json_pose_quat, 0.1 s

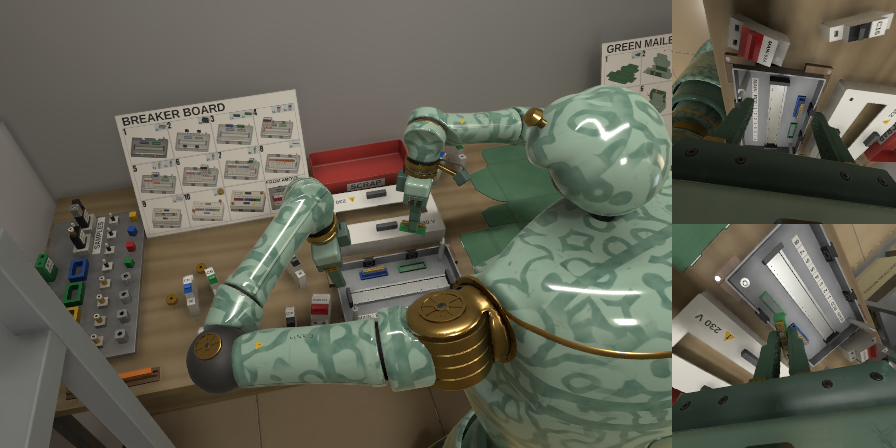R 426 37 937, -19 20 -96, -68 68 27, 11. L 412 232 941, 1 -22 -97, 92 -38 10, 72. Base. Camera -158 508 1761, 60 -30 -74, -49 -87 -5
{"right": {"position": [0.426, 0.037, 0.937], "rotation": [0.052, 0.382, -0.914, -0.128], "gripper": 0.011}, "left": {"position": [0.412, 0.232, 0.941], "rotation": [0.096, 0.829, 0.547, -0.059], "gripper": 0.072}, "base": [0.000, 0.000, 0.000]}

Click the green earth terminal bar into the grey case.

{"right": {"position": [0.413, 0.042, 0.891], "rotation": [0.018, 0.526, -0.850, -0.040], "gripper": 0.000}, "left": {"position": [0.397, 0.272, 0.923], "rotation": [0.027, 0.862, 0.506, -0.015]}}
